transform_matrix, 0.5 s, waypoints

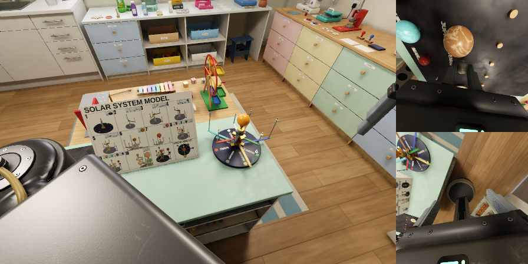R 441 -120 471, 0 0 -100, 0 -100 0, 110. L -61 670 43, 15 -20 -97, 78 62 -1, 24. Base. Head 36 48. Camera 114 47 682, 54 39 -74, 59 -81 0
right matrix: 1.000 0.000 0.000 0.441 0.000 -1.000 -0.001 -0.120 0.000 0.001 -1.000 0.471; gripper: 0.110
left matrix: -0.602 0.784 0.154 -0.061 0.757 0.621 -0.205 0.670 -0.256 -0.007 -0.967 0.043; gripper: 0.024
base: 0.000 0.000 0.000
head: 0.629 0.839

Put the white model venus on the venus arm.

right matrix: 1.000 -0.001 0.001 0.441 -0.001 -1.000 0.000 -0.120 0.001 0.000 -1.000 0.471
left matrix: -0.611 0.776 0.159 -0.011 0.747 0.631 -0.208 0.650 -0.262 -0.008 -0.965 0.090; gripper: 0.014
